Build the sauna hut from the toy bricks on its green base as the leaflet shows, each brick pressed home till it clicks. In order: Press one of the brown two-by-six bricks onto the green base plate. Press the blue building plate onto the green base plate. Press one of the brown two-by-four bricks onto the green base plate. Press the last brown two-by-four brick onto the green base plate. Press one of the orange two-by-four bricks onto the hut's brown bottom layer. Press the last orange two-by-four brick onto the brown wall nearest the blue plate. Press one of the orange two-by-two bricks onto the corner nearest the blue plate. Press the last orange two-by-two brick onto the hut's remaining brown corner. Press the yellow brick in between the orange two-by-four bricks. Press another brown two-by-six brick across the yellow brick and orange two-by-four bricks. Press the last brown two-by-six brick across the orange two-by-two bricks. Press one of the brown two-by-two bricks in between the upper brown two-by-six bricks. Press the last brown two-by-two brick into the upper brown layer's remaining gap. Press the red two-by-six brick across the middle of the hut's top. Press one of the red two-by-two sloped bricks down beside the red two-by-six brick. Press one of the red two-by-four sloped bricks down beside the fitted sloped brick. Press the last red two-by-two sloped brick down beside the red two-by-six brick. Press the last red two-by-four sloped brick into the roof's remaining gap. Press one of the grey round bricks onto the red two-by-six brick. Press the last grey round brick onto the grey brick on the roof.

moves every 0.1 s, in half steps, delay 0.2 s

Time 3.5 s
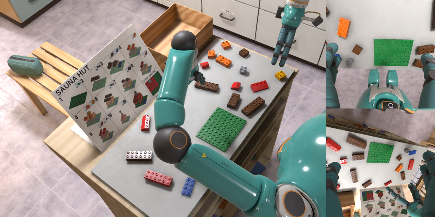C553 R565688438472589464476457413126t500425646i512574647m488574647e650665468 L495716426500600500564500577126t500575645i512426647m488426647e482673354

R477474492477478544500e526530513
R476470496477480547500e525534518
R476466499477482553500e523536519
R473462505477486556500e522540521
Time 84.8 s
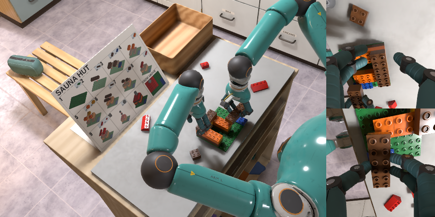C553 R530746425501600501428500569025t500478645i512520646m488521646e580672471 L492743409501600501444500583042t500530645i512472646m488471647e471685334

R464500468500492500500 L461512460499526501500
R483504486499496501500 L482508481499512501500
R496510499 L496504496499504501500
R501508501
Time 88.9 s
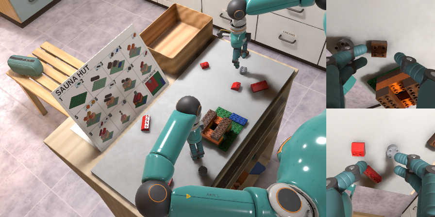C553 R547743494506599490550505586042t500470645i512529647m488529646e616679488 L494753396500600500469500595043t500531645i512471646m488470647e469689326

R534554598500550492500 L506504500
R525550576501538493500 L504504498
R516536551503526494500
R508518524 L501502499
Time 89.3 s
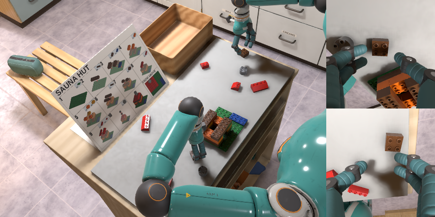C553 R555753516509599487579501562042t500470645i512529647m488529646e616686491 L495754396500600500469500595043t500531645i512471646m488470647e469689326

hold
R500500500501500501500
hold
R500502500 L500502500
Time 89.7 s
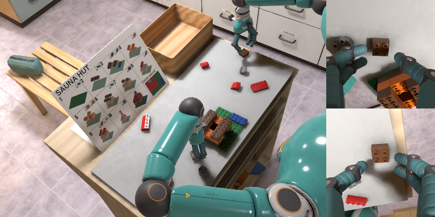C553 R556755519509599487582500557042t500470645i512529647m488529646e615687491 L495754396500600500469500595043t500531645i512471646m488470647e469689326

R499514501 L499514501
R499528501e492504500 L497528500e496506502
R499530501t500504500i500497500m500498500 L497530500t500496500i500502500m500503500e499506504
R497522500t500503500m500497500 L500524500t500497500i500503500
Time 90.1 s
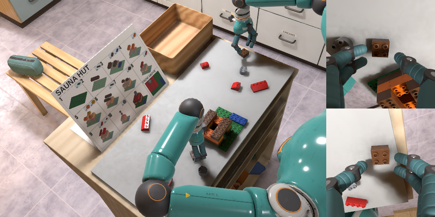C553 R556758519509599487582500557042t500470645i512529647m488529646e615688491 L495758396500600500469500595043t500531645i512471646m488470647e469690327

R499516499t500505500i500495500m500496500 L500516500t500495500i500504500m500505500
R500510500t500505500i500495500m500496500 L500508500t500495500i500504500m500505500
Rt500505500i500495500m500496500 L500504500t500495500i500504500m500505500
Rt500505500i500495500m500496500 Lt500495500i500504500m500505500
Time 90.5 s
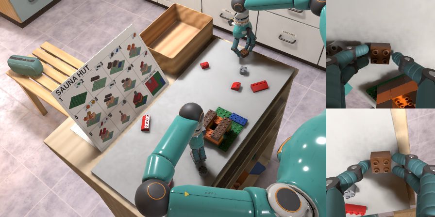C553 R556762519509599488582500557033t500475645i512525647m488526646e614689492 L495761396500600500469500595033t500525645i512474646m488475646e468691327

Rt500502500i500499500m500496500 Lt500498500i500504500m500501500
Ri500499500m500499500 Li500500501m500501500
Rt500511496i500492497m500493498 L500498500t500489496i500507498m500508497
Rt500520492i500484495m500486496 L500486503499504499500t500480492i500514495m500516495
Rt500525488i500480492m500481493 L504470507499510499500t500475489i500519493m500520493
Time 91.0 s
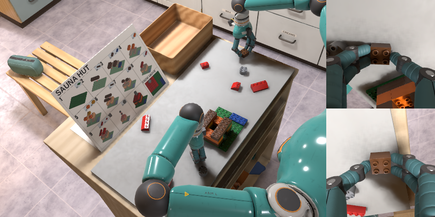C553 R556762519509599488582500557028t500478645i512523647m488523646e614689492 L495761396500600500469500595028t500522645i512477647m488477647e468691327

Rt500524489i500480493 L515450519498530496500m500520493
Ri500479493m500481493 L523434530498552493500i500519493m500520493
L531432540497566492500
L534440546497572492500e513484559
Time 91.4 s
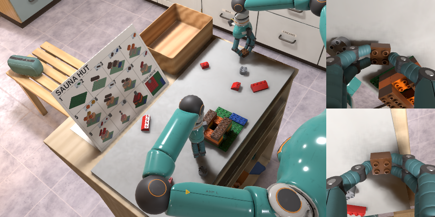C553 R556762519509599488582500557025t500480644i512522646m488522646e614689492 L498751400503600499491502600026t500521645i512478646m488478646e469688331

L535458547497576489500e513492562
L535478544500574489500e511502558
L528494535501558490500
L518500522501538493500
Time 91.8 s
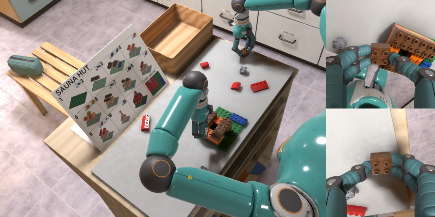C553 R556762519509599488582500557025t500480644i512522646m488522646e614689492 L506741410508599494546502589026t500521645i512478646m488478646e472687344

L509506511501520496500
L503510503
hold
hold
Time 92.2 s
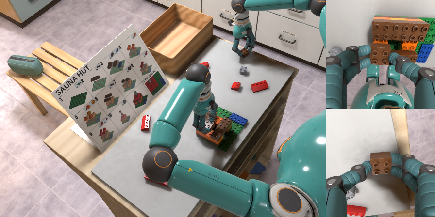C553 R556762519509599488582500557025t500480644i512522646m488522646e614689492 L508742413511599492562499579026t500521645i512478646m488478646e473689349

hold
L501508501499500501500
L503516500497500503500
L503516500497500503500
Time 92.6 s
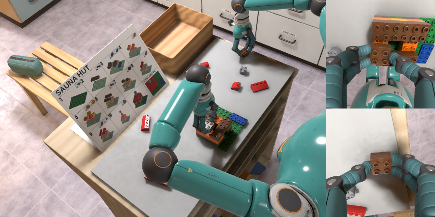C553 R556762519509599488582500557025t500480644i512522646m488522646e614689492 L508743413510599492561500579026t500521645i512478646m488478646e473689349

L501510501
hold
L500502500
hold
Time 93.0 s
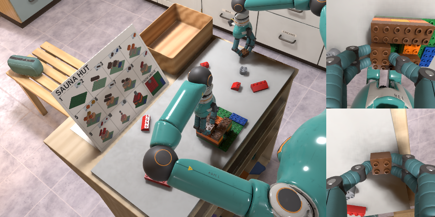C553 R556762519509599488582500557025t500480644i512522646m488522646e614689492 L509745413509599491561502579025t500521645i512478646m488478646e473690350

hold
L497500500501500501500
L499502501503500503500
L501506499506500508500
L506510497512500514500
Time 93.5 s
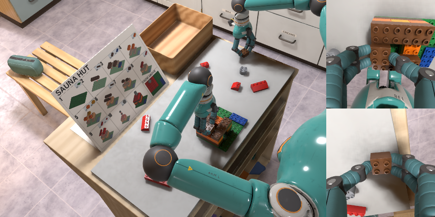C553 R556762519509599488582500557025t500480644i512522646m488522646e614689492 L508746413508599492561502579025t500521645i512478646m488478646e473690350

L506512497510500512500
L503514497506500508500
L501514499503500506500
L501514499
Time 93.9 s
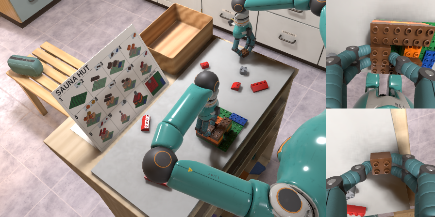C553 R556762519509599488582500557025t500480644i512522646m488522646e614689492 L509748413500600498561502579025t500521645i512478646m488478646e473689348

L500508500
hold
hold
L500510500
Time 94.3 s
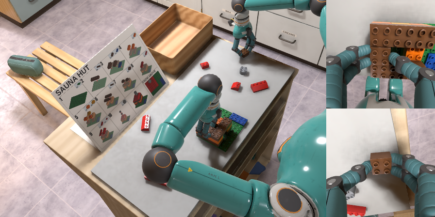C553 R556762519509599488582500557025t500480644i512522646m488522646e614689492 L509750412498600499561502579025t500520645i512478646m488478646e472690348

L500514500
L500520500497500500500
L500522500
Rt500523491i500479492m500480493 L500518500
hold
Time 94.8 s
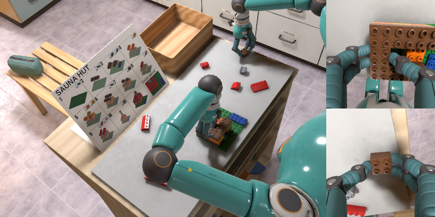C553 R556762519509599488582500557025t500480644i512522646m488522646e614689492 L509751413497600499561503579025t500520644i512478646m488478646e472690349

hold
R496488496 L499508499t500488496i500510498m500510498
R491474486499498499500 L499500499501500499500t500500501i500501500m500501500
R482462458499496499500 L499498499t500501500i500499500m500499500
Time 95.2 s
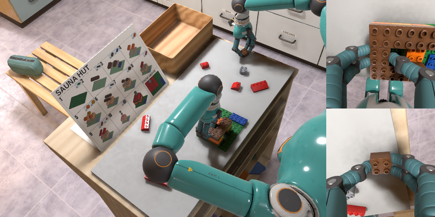C553 R556761519509599488582500557025t500479645i512522646m488522646e614688492 L509751413498600498561503579026t500520644i512477646m488478646e473690349

R470456427497494497500 L500496500t500502500i500497500m500498500
R462460406498492496500 L500486500t500503499i500497500m500497500
R456468392498492496500e470470485 L499472499t500505500i500496500m500495500
R453478387496492496500e461472483 L487458490500498500500t500505500m500496500
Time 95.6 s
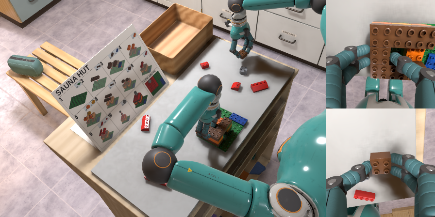C553 R550753504511599487579499561025t500479645i512522646m488522646e613684490 L509749413498600499561502579032t500524645i512475646m488475647e472690348

R452482385496490496500e454476481 L470454477500496500500t500505501i500497500m500497500e498476462
R453484384496490496500e448478479 L442470453501492499500m500498500e490486430
R453482384496492496500e441480475 L418488433500486497500
R453484384496492496500e437482471 L403504422499484499500t500501500
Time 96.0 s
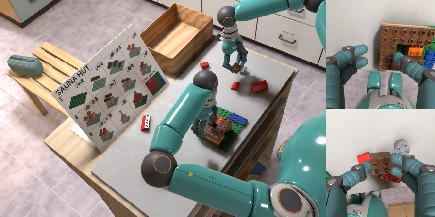C553 R539748479515598485574499567025t500479645i512521646m488522646e603678485 L502741407498600500559501581041t500529645i512471646m488471647e472686339

R452484385496490499500e435482466 L400508422500486500500t500501500
R452484385496490499500e430486461 L402512421500484500500
R453484387496492496500e428488454 L403516422500484500500
R453486387496492496500e426492450 L410534429500486500500
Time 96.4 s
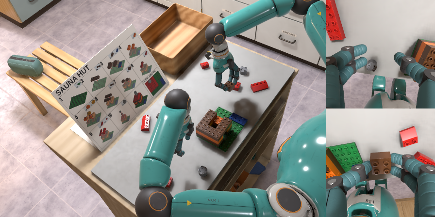C553 R527744450519597484569498573025t500479645i512521646m488522646e588674478 L478743388500600500547500588043t500530646i512471646m488470647e470689316

R455490394494492497500e431496448 L423552438500488500500
R465496417496494499500 L445552456500492500500
R477502443497496500500 L465544473499496501500
R489506473497498500500 L484524488499498501500
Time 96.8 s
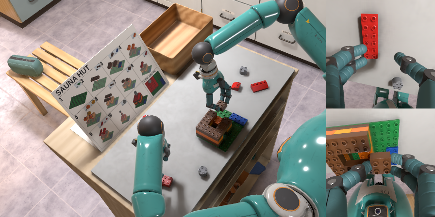C553 R518742430522596483565499576025t500479645i512521646m488522646e573673467 L464752376501600500540499592043t500531646i512471646m488470647e471693302

R497510494
R500508500
hold
hold
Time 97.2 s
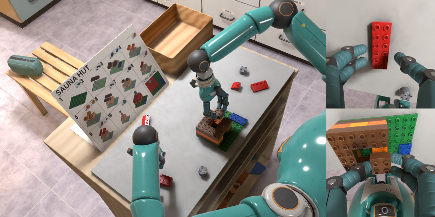C553 R517743427522596482564500577025t500479645i512521646m488522646e571674465 L461755375500600500539500592043t500531646i512471646m488470647e471694301

hold
R499506501501498501500 L499514501
R500512500 L499526501500498500500
R499512499 L499528501t500496499i500503499m500503499
R497510500501500499500 L500524500t500497500i500503500m500503500
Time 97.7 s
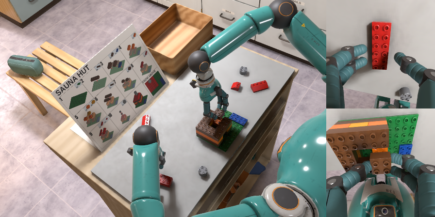C553 R517744427522596483563499577025t500479645i512521646m488522646e570674465 L461757375500600500539500592043t500531646i512471646m488470647e471695301

L500516500t500495500i500504500m500505500
R500502500 L500508500t500496500i500504500
Lt500495500i500504500m500505500
Lt500495500i500504500m500505500
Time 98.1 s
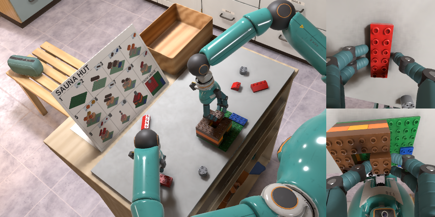C553 R516746427523596483563498577025t500479645i512521646m488522646e569675465 L461761375500600500539500592035t500526645i512474646m488474646e471697301

L500500500t500496500i500504500m500505500
Lt500499500i500500501m500501500
Lt500490496i500507498m500508497
R500500500501500501500 Lt500480492i500514495m500515495
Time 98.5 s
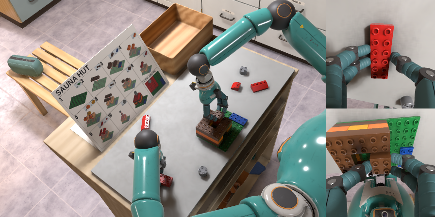C553 R516746427523596483563498577025t500479645i512521646m488522646e570675465 L461761375500600500539500592029t500523646i512477647m488477647e471697301

R499502501504500504500 Lt500475489i500519493m500519493
R501506499507498510500 Lm500519493
R506510497510498515500 Li500519493m500520493
R504512498510500512500
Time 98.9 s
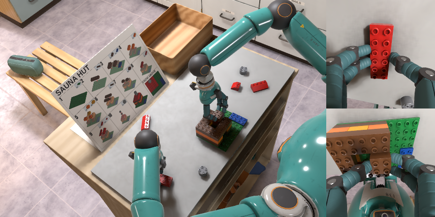C553 R516747427519597487563498578025t500479645i512521646m488522646e570673465 L461761375500600500539500592026t500521645i512478646m488478646e471697301

R504512498506500508500
R501514499504500504500
R500512500
R500508500500500500500
